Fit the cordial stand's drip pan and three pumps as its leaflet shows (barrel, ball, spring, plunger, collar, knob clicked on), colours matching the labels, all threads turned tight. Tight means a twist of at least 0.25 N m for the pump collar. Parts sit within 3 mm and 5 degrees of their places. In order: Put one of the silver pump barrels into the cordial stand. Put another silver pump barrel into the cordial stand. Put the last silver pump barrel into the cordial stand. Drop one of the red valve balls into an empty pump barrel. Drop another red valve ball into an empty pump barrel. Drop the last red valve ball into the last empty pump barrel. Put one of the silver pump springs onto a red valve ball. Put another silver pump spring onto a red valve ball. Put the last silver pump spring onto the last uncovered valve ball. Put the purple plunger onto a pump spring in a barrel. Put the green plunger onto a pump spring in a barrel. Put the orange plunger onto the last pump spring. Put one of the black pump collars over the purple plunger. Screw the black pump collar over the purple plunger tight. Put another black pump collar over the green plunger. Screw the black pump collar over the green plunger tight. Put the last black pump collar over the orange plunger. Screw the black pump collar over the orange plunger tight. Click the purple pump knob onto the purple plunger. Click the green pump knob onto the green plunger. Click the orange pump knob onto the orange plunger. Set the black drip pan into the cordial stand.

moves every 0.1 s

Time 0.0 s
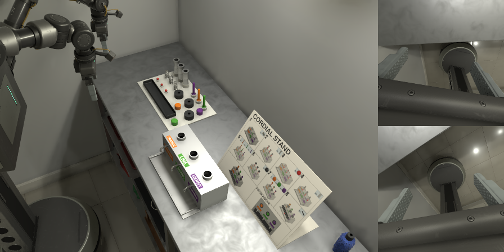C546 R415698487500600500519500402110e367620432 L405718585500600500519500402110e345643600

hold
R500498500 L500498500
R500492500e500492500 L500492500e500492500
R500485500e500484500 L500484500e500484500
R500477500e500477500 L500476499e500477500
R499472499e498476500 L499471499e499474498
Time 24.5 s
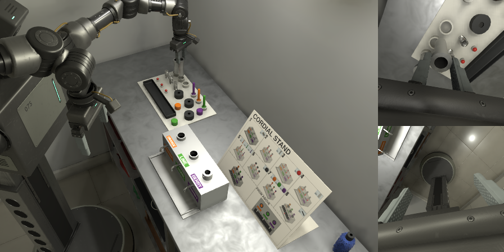C546 R438668402500600500479500402110e383588361 L491754609500600500435500424034e434670596

L507477444
L508481440e506486495
L508484438e510483492
L508485436e516485488
L508487436e517484486
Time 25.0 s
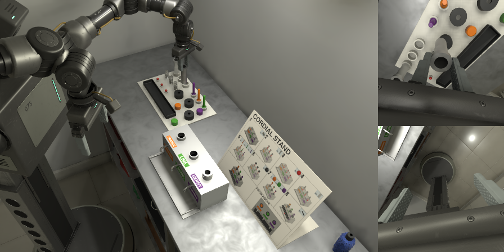C546 R438668402500600500478500402110e383588361 L495746581500600501435501424034e437664594

L509488436e521483482
L509489436e524482478
L508489436e526483475
L508490436e527483472
L508490436e528485469
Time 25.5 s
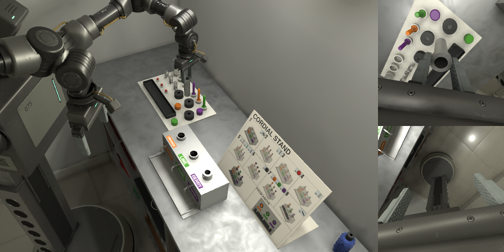C546 R438668402500600500478500402110e383588361 L499741551500600501435501424034e448656583

L508491436e528487466
L508492437e528488463
L508492437
L508492437e526486457
L508492436e524484453
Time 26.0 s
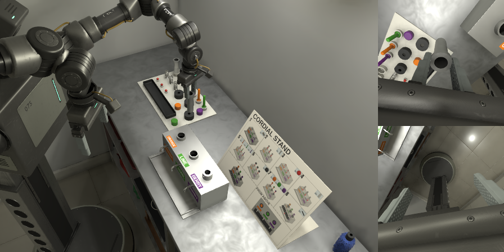C546 R438668402500600500478500402110e383588361 L502737521500600500435500424034e461650565

L508492437e522486451
L508492436e520491450
L508493437e519495448
L509493437e517496446
L509494437e514497445
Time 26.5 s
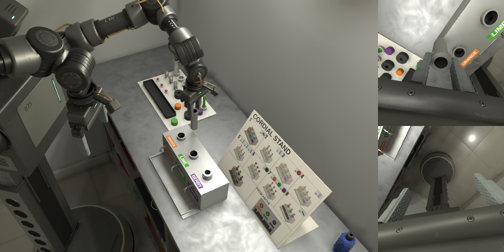C546 R438668402500600500478500402110e383588361 L506734491500600500435500424034e471646540

L508494438e511499444
L507495440e507500445
L506494450e504500454
L504496464e502501465
L502498482e500500483
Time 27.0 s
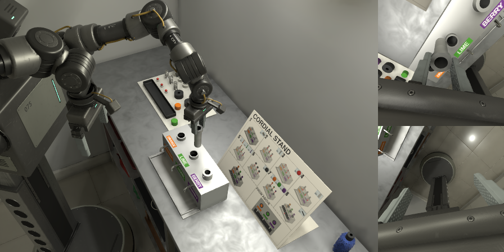C546 R438668401500600500478500402110e383588361 L509732467500600500435500424034e474646516

hold
L500499501
hold
L500499500
L498500497
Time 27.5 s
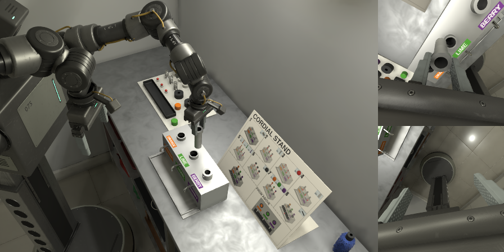C546 R438668402500600500479500402110e383588361 L509732467500600500435500424034e474646514

L493503492
L490505488
L488505486
L491505489
L495506494
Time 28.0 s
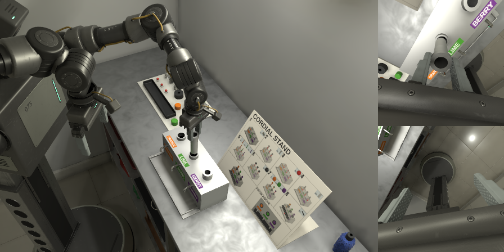C546 R438668401500600500479500402110e383588361 L505734462500600500435500424034e475647512

L499508499
L500509500
L500509500
L500509500
L500506500
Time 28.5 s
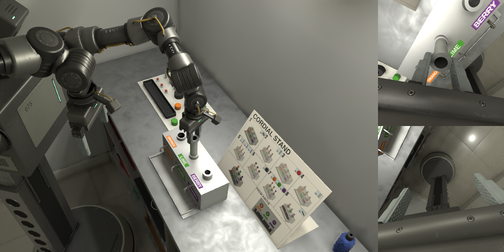C546 R438668402500600500479500402110e383588361 L505739461500600500435500424034e475650512

L499503500
hold
hold
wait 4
L500500501
hold
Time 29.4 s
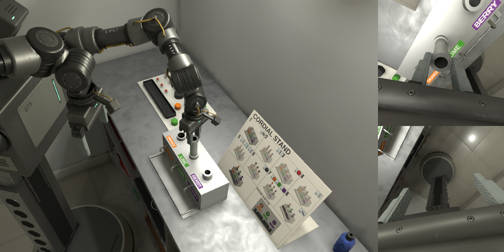C546 R438668401500600500479500402110e383588361 L505739462500600500435500424034e476651512

hold
hold
L500507500
L500515500
L500527500
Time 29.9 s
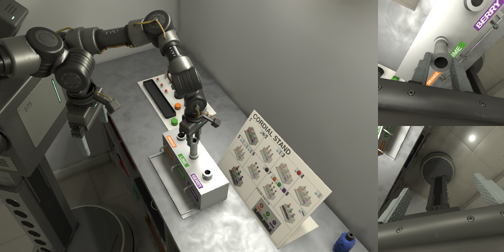C546 R438668401500600500479500402110e383588361 L505743462500600500435500424034e476653512

L500533500e504519498
L500535500e504521497
L500532500e503518497
L499524500
L499515500500500500514
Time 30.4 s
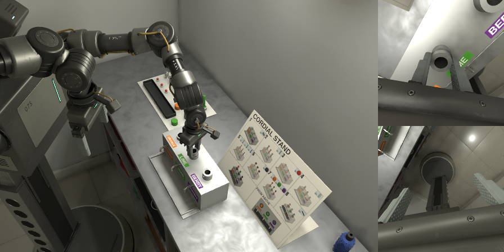C546 R438668402500600500479500402110e383588361 L505758462500600500435500424034e478662510

hold
L500502500
hold
hold
hold
L499489500
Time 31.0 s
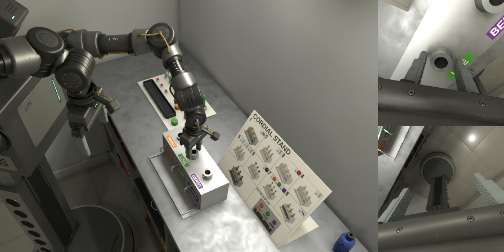C546 R438668401500600500479500402110e383588361 L505759462500600500435500424048e478663510

L499479502
L499473511500499499500
L498476524500497500500
L497482541500495500500
L497488555499493500500
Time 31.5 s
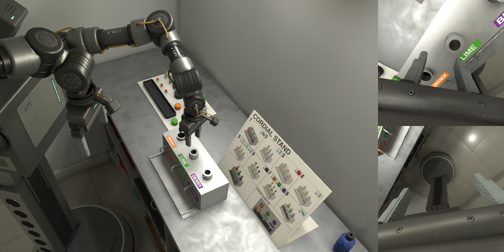C546 R438668401500600500479500402110e383588361 L504748472500600500439500421048e477656519

L496494563500492500500e491492559
L496496565500491500500e488493557
L494498564500491501500
L494499563500491501500
L493501564500492500500
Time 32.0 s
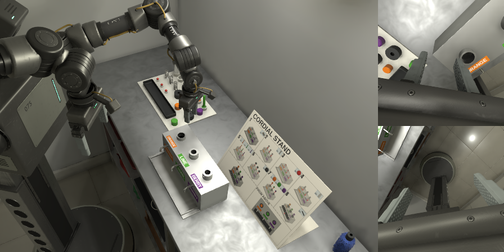C546 R438668401500600500479500402110e383588361 L502747502500600500451500413048e471655547

L494502565501492500500e478502550
L493503564500491500500e476503547
L493504564500491500500e474504545
L492504564500491500500e472506544
L492504563501492500500e471507541
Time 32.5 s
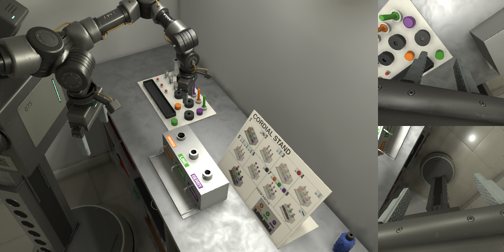C546 R438668402500600500479500402110e383588361 L499748530500600499462500408048e459656570

L492505563501491500500e471508537
L491506564500491500500e470507534
L492505564500491500500e470509532
L491505563500492500500e470509529
L490506563501492500500
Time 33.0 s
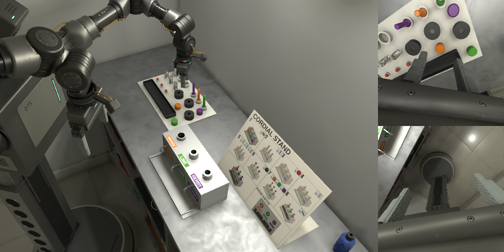C546 R438668402500600500479500402110e383588361 L495751563500600499477499403048e445660587

L490507563501491500500
L490506563501491500500
L490506563500491500500
L489507563500492500500
L489508563501491500500
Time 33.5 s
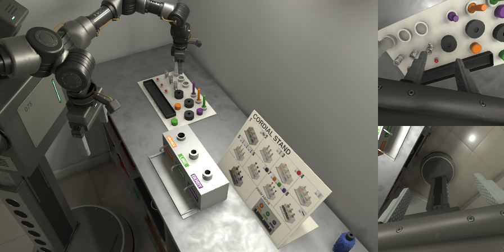C546 R438668402500600500478500402110e383588361 L491754593500600499491499400048e434666596

L488508563501491500500
L489507562501491500500
L488507562501492500500
L489507559501492500500
L491506548501494500500
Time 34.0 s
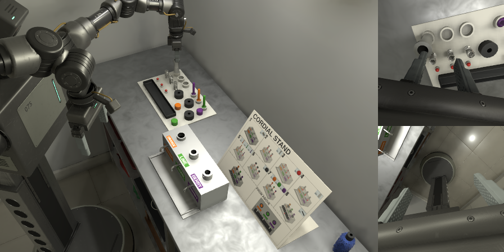C546 R438668402500600500479500402110e383588361 L485758622500600499505499400048e432670598

L494504535501495500500
L497502519
hold
L501499500
hold
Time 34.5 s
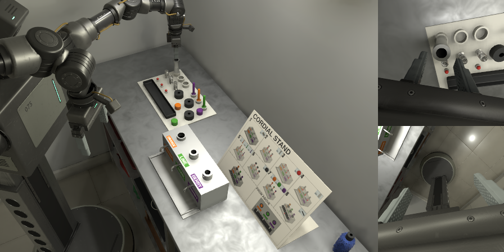C546 R438668401500600500479500402110e383588361 L484759629500600500508500400048e435672596

hold
L500508500
L500516499
L500521499e503515498
L500520499
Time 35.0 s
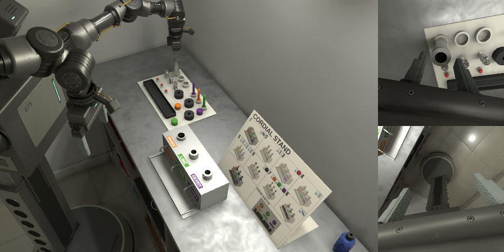C546 R438668402500600500478500402110e383588361 L484764629500600500508500400048e436674595

L499515500
L500510500
hold
hold
hold
L500500500500500500474
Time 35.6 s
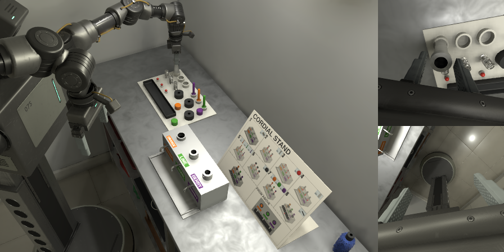C546 R438668402500600500479500402110e383588361 L484768629500600500508500400048e437677595

hold
hold
hold
hold
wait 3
L500488499
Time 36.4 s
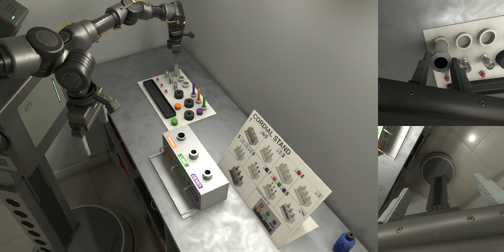C546 R438668402500600500479500402110e383588361 L484768629500600500508500400034e437677595

L500477499
L500468494500501500500
L501467486500502500500
L504468469500506500500
L507471454500508500500
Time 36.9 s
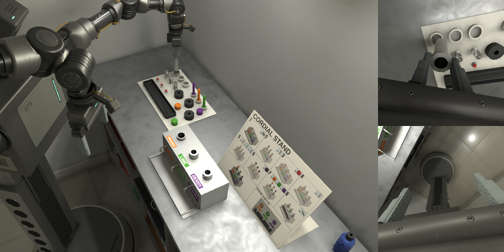C546 R438668402500600500479500402110e383588361 L485755624500600500505500400034e432671598

L509476444500511500500
L509480440499511500500e495491502
L508483437499512500500e502489498
L508485437499512501500e507486495
L507486437499512501500e512487492
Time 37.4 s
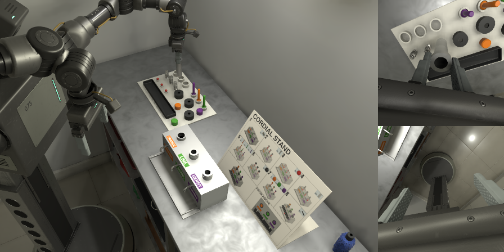C546 R438668402500600500478500402110e383588361 L489746596500600501487501401034e430667599

L508487436499512500500e516487489
L507489436500512500500e519484486
L507489435500512500500e523481482
L506490436499511501500e526482479
L507490435499511501500e528484476
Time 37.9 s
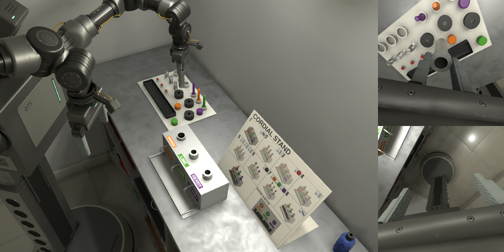C546 R438668402500600500478500402110e383588361 L492740567501600501468501405034e439659592

L506491435499512501500e529481472
L506492435499512500500e529478468
L505492436499512500500e529480466
L505492435500512500500e530484463
L504492436500512500500e530487460
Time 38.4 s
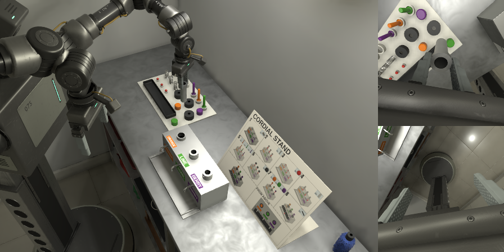C546 R438668402500600500478500402110e383588361 L495736537500600500450501413034e452650577

L504493435499512500500e529489457
L504493436499511501500e527489455
L504493437499511501500e525490453
L504493437500511500500e523491451
L504494440500511499500e520492452
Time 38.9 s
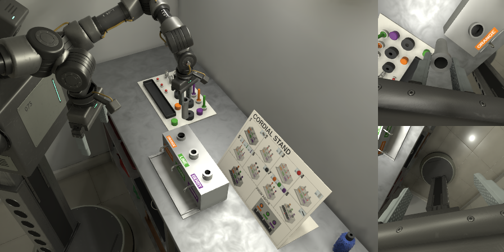C546 R438668402500600500479500402110e383588361 L497733507500600500435500424034e465645555

L502495450500509500500
L501496464499507500500
L500498481
hold
L500499500500500500500
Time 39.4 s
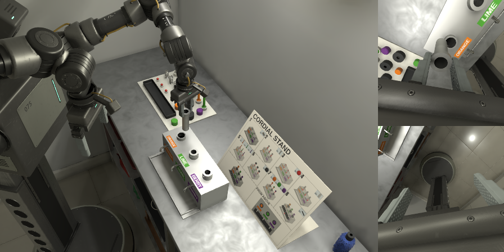C546 R438668401500600500479500402110e383588361 L497732491500600500428500431034e470644542

L500499501
hold
L497501497
L493503492
L489504489
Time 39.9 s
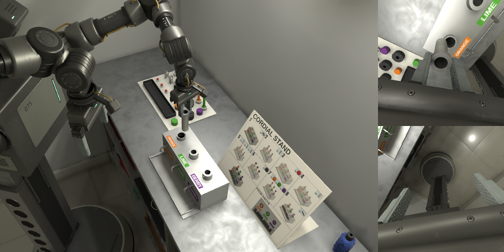C546 R438668401500600500479500402110e383588361 L496732490500600500428500431034e470644542

L488504488
L490505490
L494507493
L498508497
L500509500
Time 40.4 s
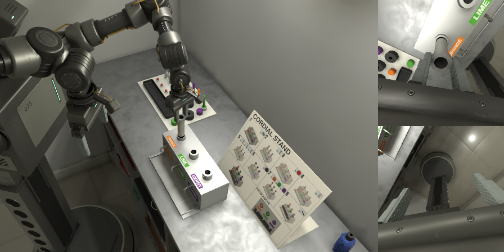C546 R438668401500600500479500402110e383588361 L493736486500600500428500431034e471646539

L500509501
L500508501
L500506500
hold
hold
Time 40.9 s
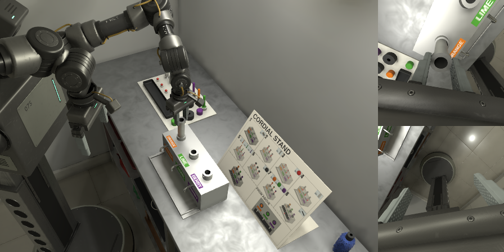C546 R438668402500600500479500402110e383588361 L493739486500600500428500431034e472648539

hold
L499507500
L499516500
L499527500e505516497
L500533500e505517496
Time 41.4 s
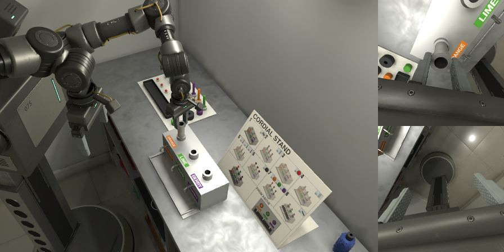C546 R438668402500600500479500402110e383588361 L493746486500600500428500431034e473651539

L499535500
L500532499
L499523499
L499515500500500500514
L500506500
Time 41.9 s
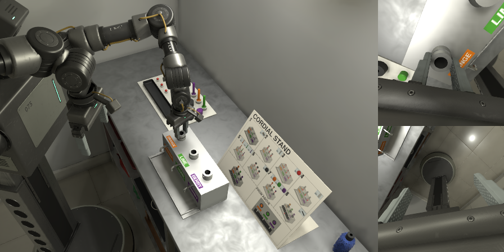C546 R438668402500600500478500402110e383588361 L492758486500600500428500431034e475660537

L500502500
hold
hold
hold
L500489500
L500479502
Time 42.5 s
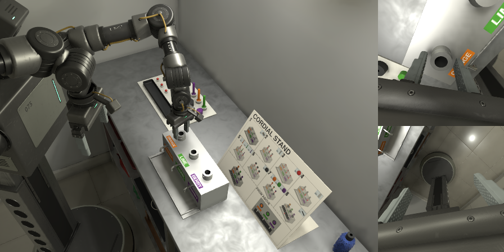C546 R438668402500600500479500402110e383588361 L493756486500600500428500431048e475660537

L503474509500498499500
L506478521500496500500
L511486538500492500500
L514494552500490500480e486496538
L514503561500488500500e484501542
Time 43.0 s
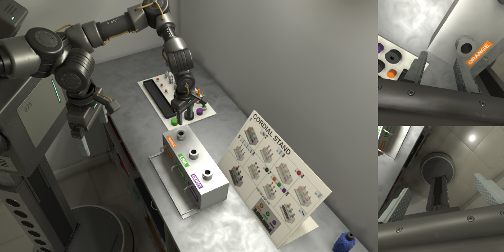C546 R438668401500600500478500402110e383588361 L497749501500600500435500424048e471655548

L512507563500487500500e482504543
L508510564500486500500e481508541
L504512562500486500500
L499514562500486500500
L496516562501487500500
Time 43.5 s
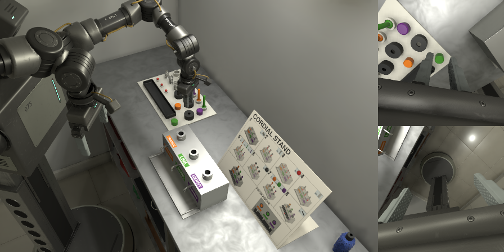C546 R438668401500600500478500402110e383588361 L500755531500600499454499411028e462658568

L492517561501487500500
L489518561501486500500
L483519559500486500500
L480519557500486500500
L476520555500487500500
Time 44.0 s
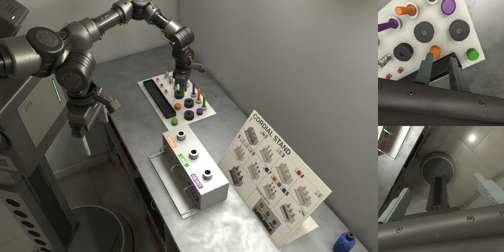C546 R438668402500600500479500402110e383588361 L493763559500600500475499403028e448666585

L473520554500487500500e463520531
L470521552501487500500e461521531
L467521550501487500500
L465522548501488500500
L465522543500489499500
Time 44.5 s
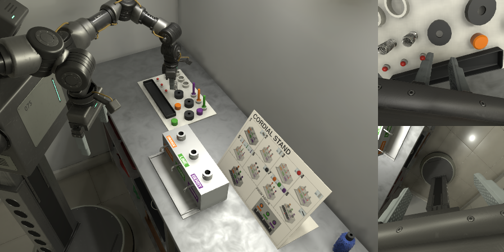C546 R438668402500600500479500402110e383588361 L478774583500600500495500400028e430675599

L471520533500491499500
L478516523500494500500
L489509512
hold
L500500500
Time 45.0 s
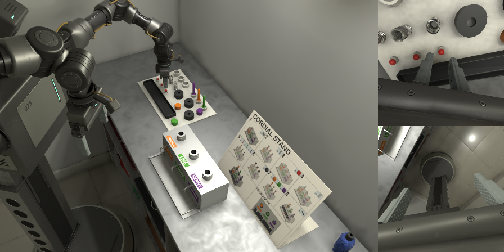C546 R438668402500600500479500402110e383588361 L471779591500600500502500400028e421677603

hold
hold
L499508500
L499516500
L500522499
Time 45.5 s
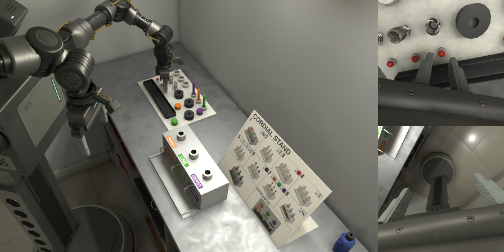C546 R438668402500600500479500402110e383588361 L471783591500600500502500400028e422678603

L500520499
L500516500
L499509500
L500504499
hold
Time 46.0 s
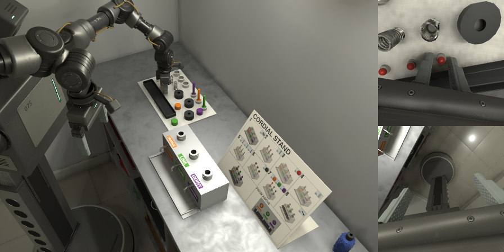C546 R438668402500600500479500402110e383588361 L471789591500600500502500400028e425680601

hold
L500500500500499500472
hold
hold
hold
hold
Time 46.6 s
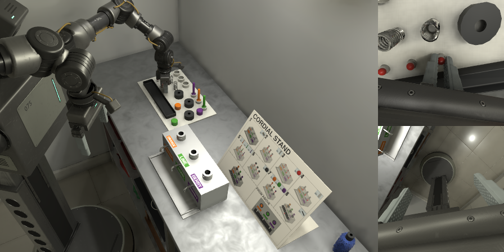C546 R438668402500600500479500402110e383588361 L471789591500600500503500400012e425680601

hold
L500488500
L501477499
L504469492500501500500
L508469482500502500500
